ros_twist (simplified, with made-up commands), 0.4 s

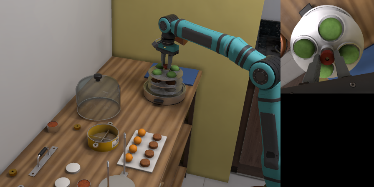R 586 -494 180, 0 0 -100, 79 -61 0, 29. Camera 660 1252 1019, 3 -86 -50, -100 -5 3

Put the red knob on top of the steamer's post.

twist: {linear: {x: -0.001, y: 0.000, z: 0.008}, angular: {x: 0.00, y: 0.00, z: -0.87}}
gripper: {position: 0.023}
